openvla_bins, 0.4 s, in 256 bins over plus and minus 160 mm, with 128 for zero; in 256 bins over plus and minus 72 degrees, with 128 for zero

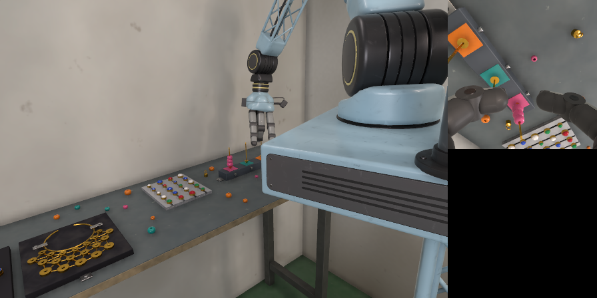R 123 -34 1107, -5 98 19, 5 19 -98, 29, tips 0 -27 158, 30 123 158, 0 25 160, -30 123 158. Base. Camera 457, -7 -95 -31

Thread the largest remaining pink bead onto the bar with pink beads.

198 140 142 133 129 124 48 128 128 128 128 129 128 128 128 128 128 128 128 128 128 128
